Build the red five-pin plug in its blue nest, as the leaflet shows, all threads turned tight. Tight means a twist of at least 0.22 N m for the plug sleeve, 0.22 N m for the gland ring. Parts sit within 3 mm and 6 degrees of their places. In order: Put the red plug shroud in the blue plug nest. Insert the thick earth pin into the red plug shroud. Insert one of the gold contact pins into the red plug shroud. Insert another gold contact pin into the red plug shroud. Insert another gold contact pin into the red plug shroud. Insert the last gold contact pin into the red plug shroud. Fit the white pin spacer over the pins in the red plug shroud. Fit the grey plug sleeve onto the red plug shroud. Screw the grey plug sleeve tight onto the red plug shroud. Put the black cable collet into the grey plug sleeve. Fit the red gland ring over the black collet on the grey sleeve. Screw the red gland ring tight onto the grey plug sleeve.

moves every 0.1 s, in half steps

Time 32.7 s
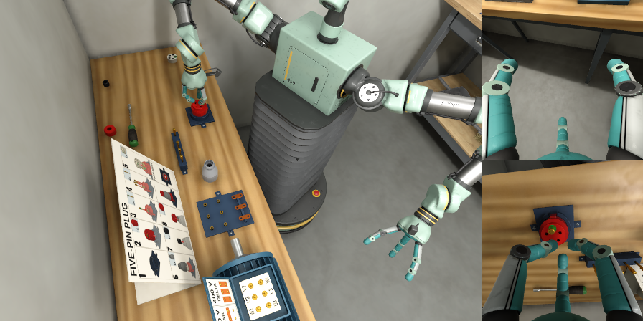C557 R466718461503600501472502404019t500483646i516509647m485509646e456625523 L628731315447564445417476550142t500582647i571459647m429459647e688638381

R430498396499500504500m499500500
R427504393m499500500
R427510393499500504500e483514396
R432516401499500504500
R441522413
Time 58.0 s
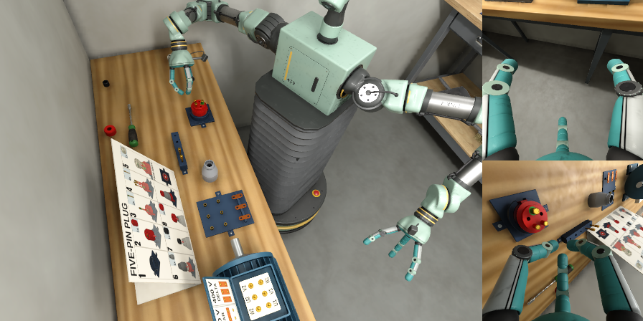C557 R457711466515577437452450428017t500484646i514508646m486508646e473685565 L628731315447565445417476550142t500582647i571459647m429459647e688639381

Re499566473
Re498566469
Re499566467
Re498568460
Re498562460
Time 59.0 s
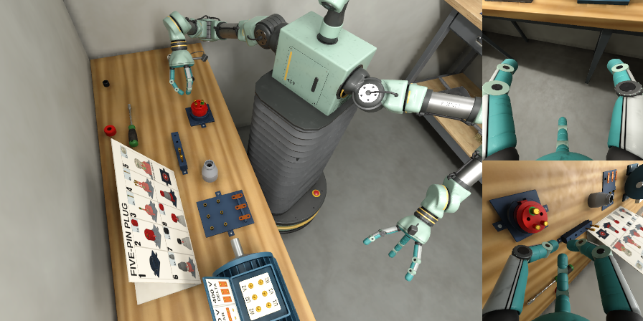C557 R457711466515577437452450428017t500484646i514508646m486508646e473704556 L628731315447565445417476550142t500582647i571459647m429459647e688639381

R501490455518508496500e444442468
R500492436526514495500e426426452
R498496432526518495500e429442435
R498502432526520495500e435466418
R498506426527522493500e437484394
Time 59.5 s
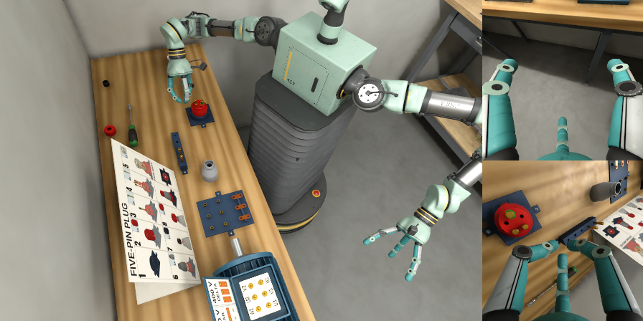C557 R456711453512586450443465426017t500484646i514508646m486508646e461694546 L628731315447565445417476550142t500582647i571459647m429459647e688639381

R499508415531526492500e436488370
R499512404535532493500e437486352
R499514390541540494500e440472329
R499516378544546496500e451462317
R499518373545548498500
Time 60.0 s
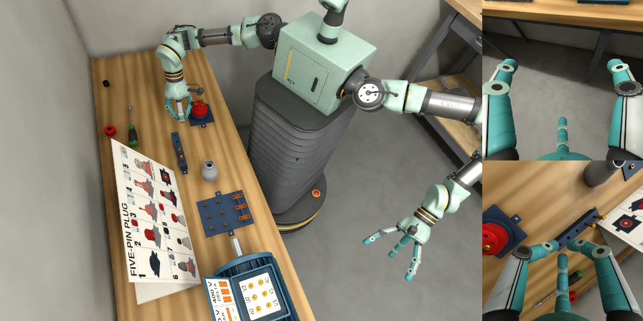C557 R455715432507596473424488436017t500484646i514508646m486508646e448690516 L628731315448565445417476550142t500582647i571459647m429459647e688638381

R499522373545546501500
R499524384541540505500
R497524400537534506500
R498524429525522506500
R499528459515514504500
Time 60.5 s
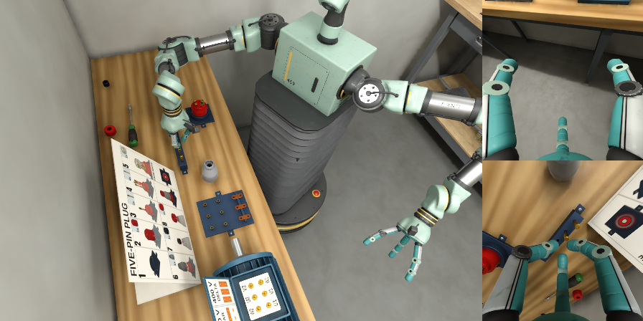C557 R455720411501600498411500455017t500484646i514508646m486508646e447679482 L628731315447565445417476550142t500582647i571459647m429459647e688638381

R500532483e512522466
R500534497e509532486
R500532500e509536494
R500530503
R501522501
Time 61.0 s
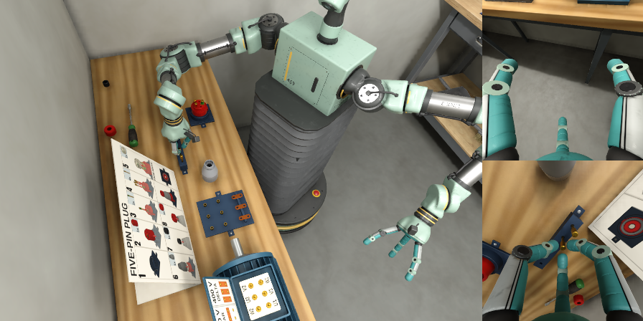C557 R455727410500600500410500457017t500484646i514508646m486508646e449684478 L628731315447565445417476550142t500582647i571459647m429459647e688638382

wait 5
R499496504
hold
hold
hold
R497500503t500503500i498499500m502499500
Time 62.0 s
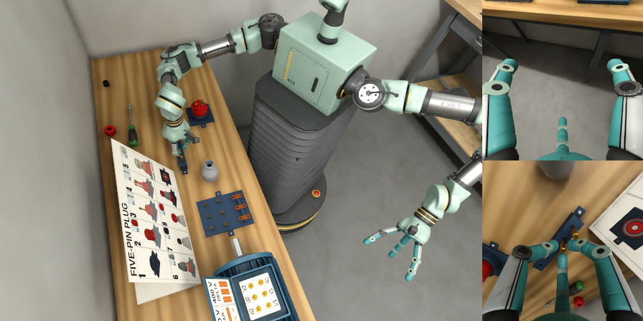C557 R455728410500600500410500457017t500484646i514508646m486508646e449685478 L628731315447565445417476550142t500582647i571459647m429459647e688638381

R497502503t500505500i496498500m504498500
R497504503
R500498503t500505500i496498500m504498500
R500474503t500505500i496498500m504498500
R500446503t500501500i499500500m501500500
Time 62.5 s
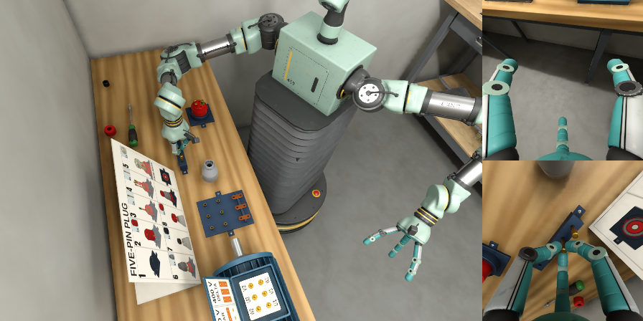C557 R454727410500600500410500457007t500490647i511506647m489506647e449685478 L628731315447565445417476550142t500582647i571459647m429459647e688638381

R499424504t500504497i494496496m506496496
R501420510t500508494i488493492m511493492e490438498
R507430530t500511493i485491490m515491490e488446517
R513444557t500511494i486492491m514493491e487458538
R518452588i487492492m513493492e482462576
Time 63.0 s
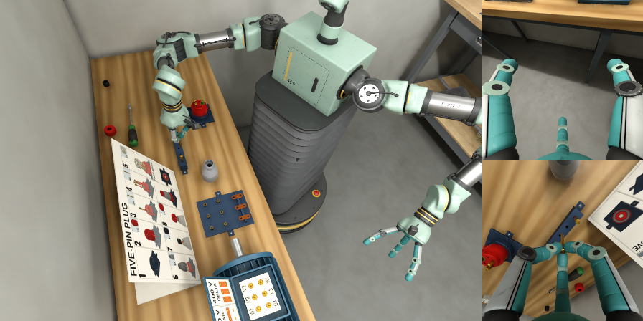C557 R455713415500600500410500457004t500491646i509505646m491505645e446674481 L628731315447565445417476550142t500582647i571459647m429459647e688638382

R524456614501498499500e483464594
R528460626501496499500
R529464633
R529468633500496500500
R530472635e507476622
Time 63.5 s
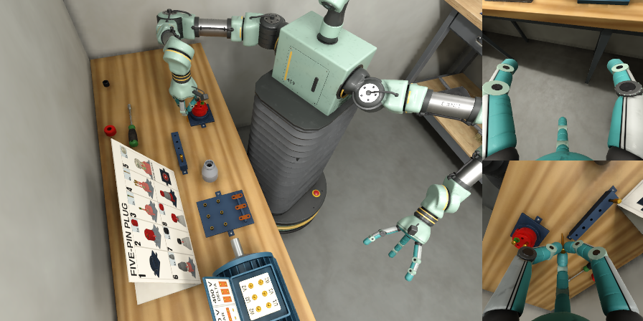C557 R461706440499600500411499455005t500491646i509505646m491505645e444666503 L628731315447565445417476550142t500582647i571459647m429459647e688638381

R532476636501496499500e514482626
R530482635501496499500e522486623
R528490629e528494621
R525502615
R518514588501498499500
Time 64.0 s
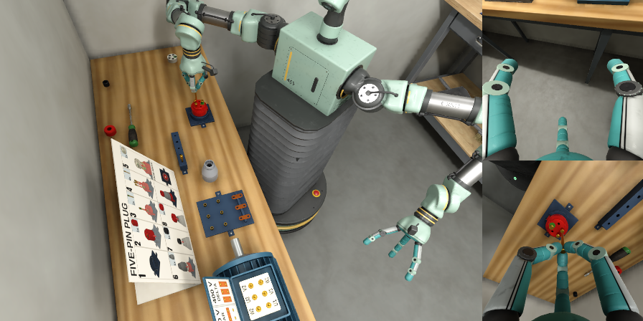C557 R467704466500600500412500453005t500491646i509505646m491505645e448664529 L628731315447564445417476550142t500582647i571459647m429459647e688639382

R513524560
R507520530
hold
hold
hold
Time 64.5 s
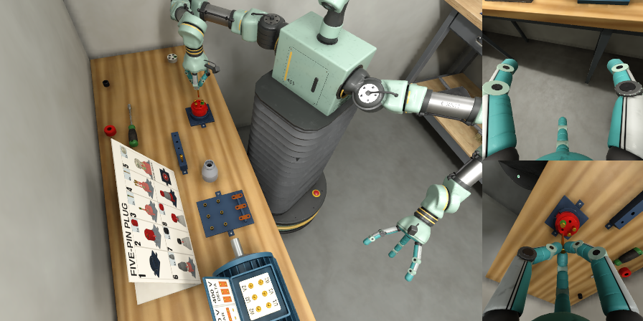C557 R468707471500600500412500453005t500491646i509505646m491505645e451666537 L628731315447565445417476550142t500582647i571459647m429459647e688639381

hold
hold
R501512504497500503500
R501526504
R501534504494500503500
R503534503
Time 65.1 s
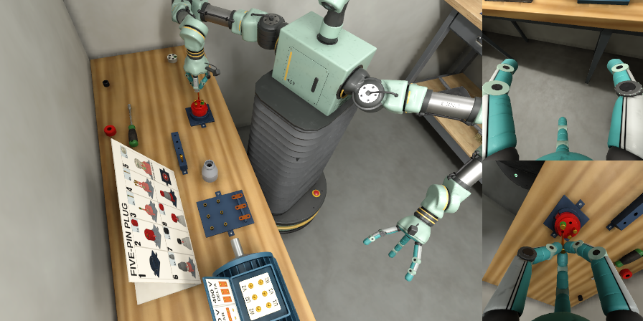C557 R468710471499600499412499452005t500491646i509505646m491505645e452667538 L628731315447565445417476550142t500582647i571459647m429459647e688639381

R501530501
R501532501
R500536503
R500540503
R500542503
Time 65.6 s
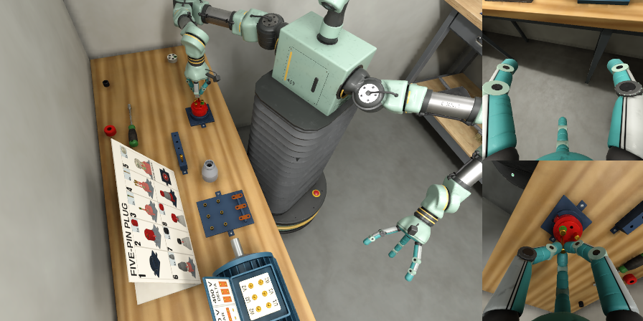C557 R468719471499600498412498452005t500491646i509505646m491505645e453671540 L628731315447565445417476550142t500582647i571459647m429459647e688639381

R501542501
R501540501
R501534501
R501522501
hold
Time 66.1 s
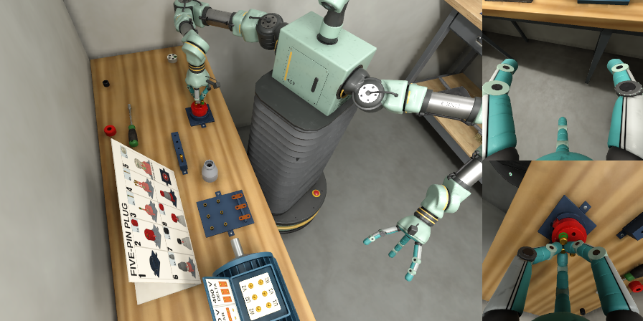C557 R468726471499600498412498452004t500491646i509505646m491505645e453675541 L628731315447565445417476550142t500582647i571459647m429459647e688639381

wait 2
Rt500507497i490493494m510495495
R500502503t500503499i497498498m504498498
Rt500499500i501500500m499500500
R500496506t500498500i502501500m498501500
R501476504t500497500i503502500m497502500
R500454500
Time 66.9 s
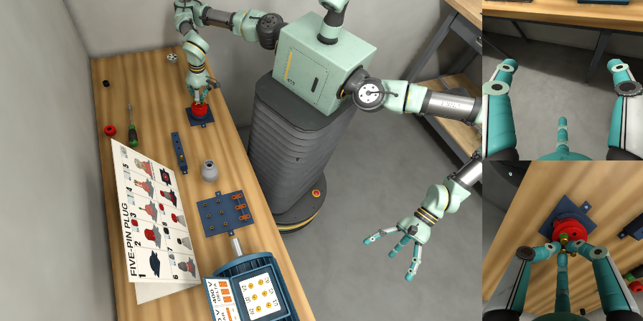C557 R468726472499600498412498452010t500488646i512506646m489506646e454674541 L628731315447565445417476550142t500582647i571459647m429459647e688639381

R497444483500502500500t500498500i501501500
R494450459500506500500t500498500i501501500
R488466422501510499500t500497501i501501501m499501501
R483480394501514499500
R481490374501518499500e461508362
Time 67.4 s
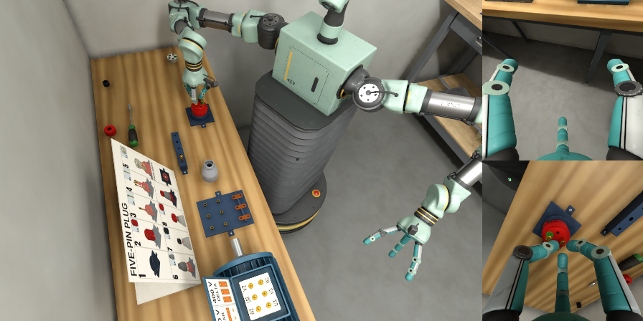C557 R466717461499600498410499456016t500484647i514508647m487508646e448672529 L628731315447565445417476550142t500582647i571459647m429459647e688639381

R479496367500522500500t500499500e471510355
R480502364500524500500m499500500
R480506364500524500500
R480508364500524500500
R480510364499524501500e506510369
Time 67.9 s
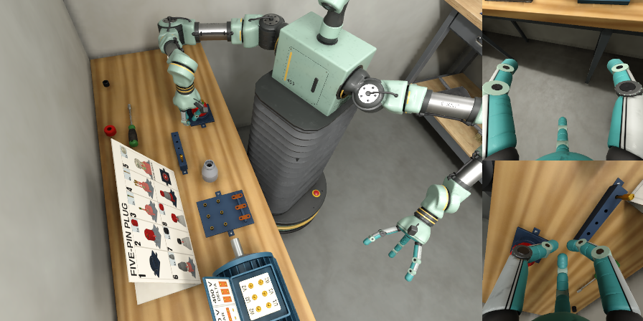C557 R462718436500600500405500470017t500483647i514508647m486508647e444673500 L628731315447565445417476550142t500582647i571459647m429459647e688639382

R480512364499522501500e515516369
R479516370499520501500
R482518384500516500500
R485518404500512500500
R490522435499508501500
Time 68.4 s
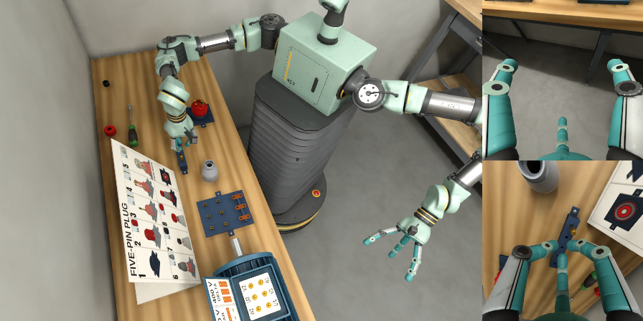C557 R458721407500600501401500485017t500483647i514508647m485508647e448675475 L628731315447565445417476550142t500582647i571459647m429459647e688638382

R493528465
R497534489
R499532501
R500522503
hold
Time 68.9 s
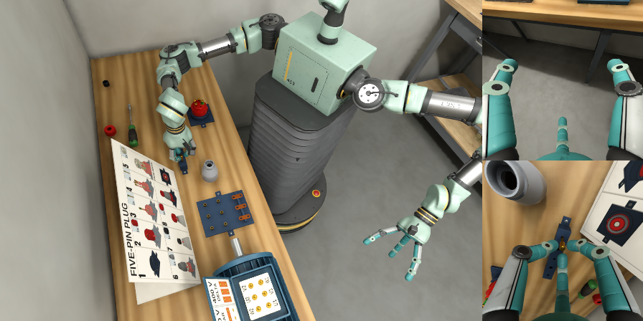C557 R457728402500600500401500487017t500483647i514508647m485508647e450680472 L628731315447565445417476550142t500582647i571459647m429459647e688638382

hold
hold
hold
R499498504t500505500i496497500m504498500
R499500504499500499500i495497500e503512497
R499502504t500505500i495497500m505498500
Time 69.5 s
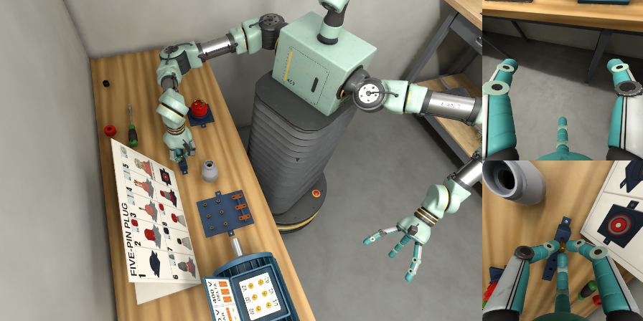C557 R457728402500600500401500487011t500487647i511507647m488507647e450680472 L628731315447565445417476550142t500582647i571459647m429459647e688638382

R500498506t500505500i495497500m505498500
R501476504i499499500m503499500
R501450504t500504497i493496496m506496496
R500428503t500508494i487493491m511493492
R501420510t500511493i483491489m515490490
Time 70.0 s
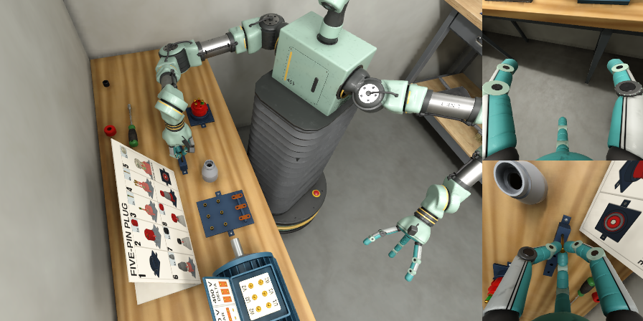C557 R457723402500600499401500487005t500489646i509505647m490505646e449677472 L628731315447565445417476550142t500582647i571459647m429459647e688638382

R507432530i485492490m514492491
R510446557e485464539
R518460588501500499500
R522464612i486492491
R526468628
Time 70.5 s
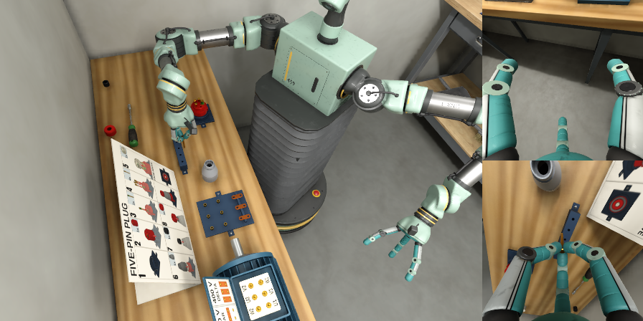C557 R459712411500600499401500487004t500490646i508505646m490505646e446668482 L628731315447565445417476550142t500582647i571459647m429459647e688638381

R528472632
R528476635
R528478635
R529480636
R529484633
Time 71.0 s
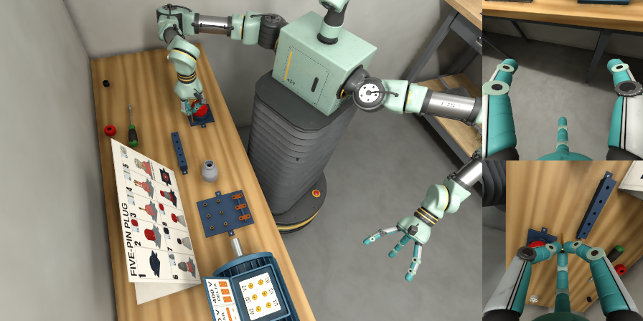C557 R465707441500600499401500487004t500490646i508505646m491505646e444662507 L628731315447565445417476550142t500582647i571459647m429459647e688638381

R526488628
R525494615
R518502591
R513508565
R508508537
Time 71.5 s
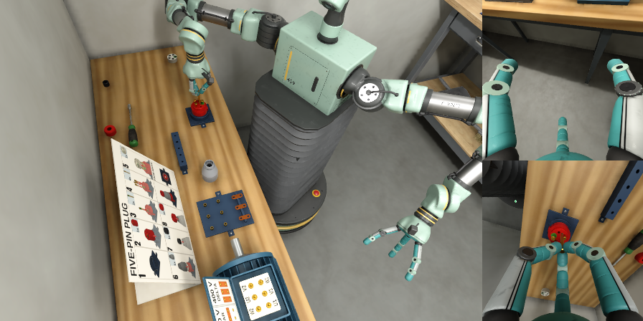C557 R470706463500600499401500487004t500490646i508505646m491505646e448660528 L628731315447564445417476550142t500582647i571459647m429459647e688638381

hold
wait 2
R500498503
hold
R500506503
R499520501500500503500
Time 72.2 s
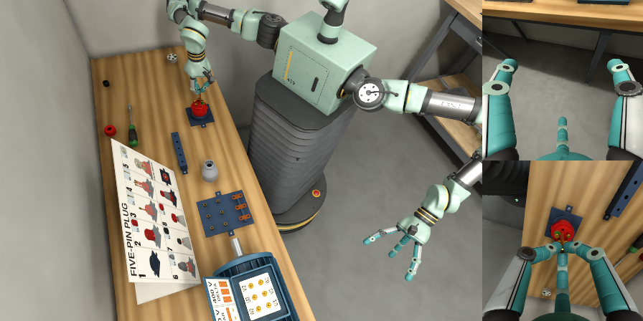C557 R470707465501600500401501487004t500490646i508505646m491505646e449661531 L628731315447565445417476550142t500582647i571459647m429459647e688638381

R499530501
R500534503
R501532501499500501500
R500532503
R501534501
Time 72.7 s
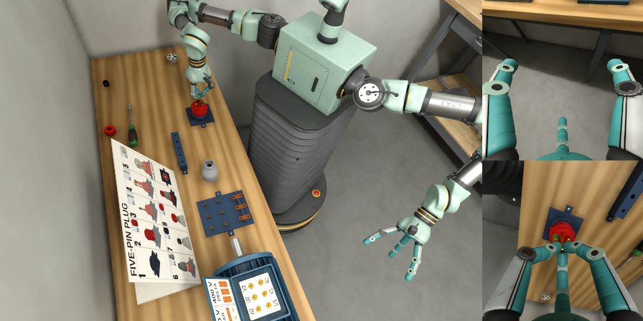C557 R470714464499600500401499487004t500490646i508505646m491505646e449665531 L628731315447565445417476550142t500582647i571459647m429459647e688638381

R500536503
R500540503
R500542503
R500542503
R501538501
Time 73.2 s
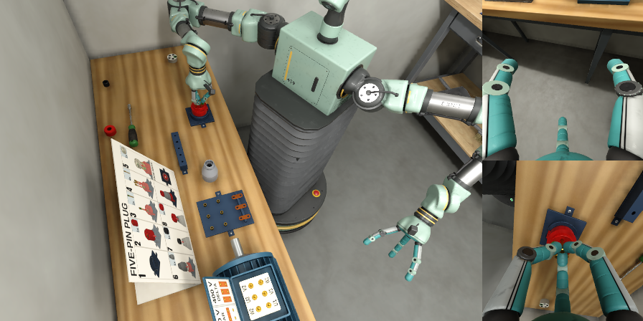C557 R470722465499600500401499487004t500490646i508505646m491505646e449669532 L628731315447565445417476550142t500582647i571459647m429459647e688638381

R501528501
hold
hold
R500502503
hold
hold
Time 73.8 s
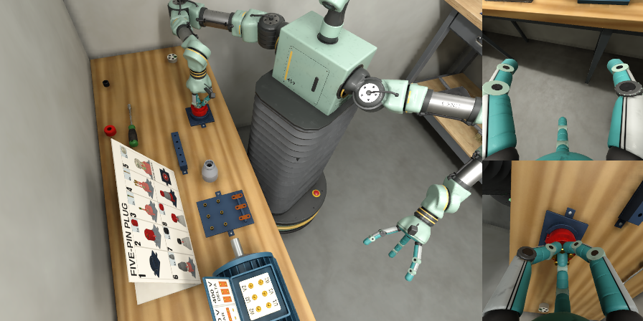C557 R470726464499600499401499487004t500490646i508504646m491505646e449671532 L628731315447565445417476550142t500582647i571459647m429459647e688638381

R500504503t500506497i493496496m507496496
Rt500501500i499500500m501500500
R501504501t500498500i501501500m499501500
R501498501t500497500i502501500m498501500
R500480500t500496500i503502500m497502500
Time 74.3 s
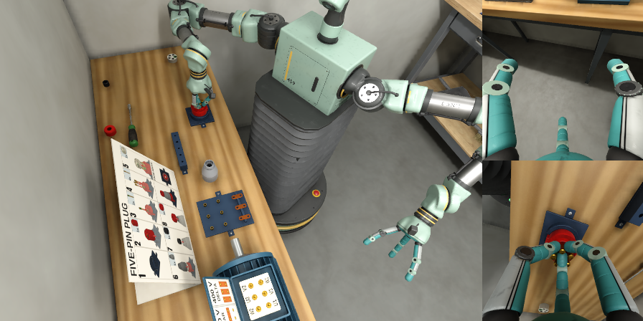C557 R470726464499600500401499487009t500487646i510506647m489506646e449671531 L628731315447565445417476550142t500582647i571459647m429459647e688638381

R501462501t500497500
R501462501t500499500i502501500m498502500
Rt500499500i502501500
Ri502501500m499501500
hold
hold
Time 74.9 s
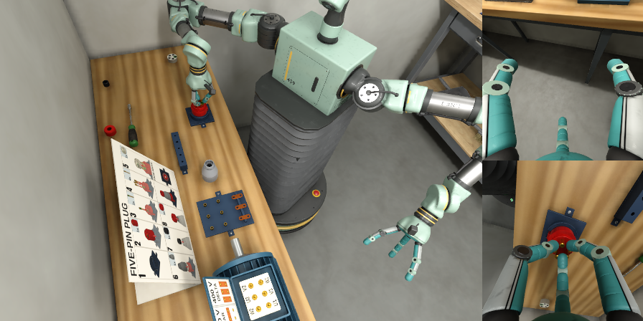C557 R470721464499600500401499487016t500484646i514508647m486508646e449668531 L628731315447565445417476550142t500582647i571459647m429459647e688638381

R487490521499500504500t500495500i504502500m496502500
R472484543498500507500t500487500i511507500m489506500
R452486577496500513500t500480500i518510500m482510500
R439494598496500515500t500479500i519511500m481511500
R430504615497500520500
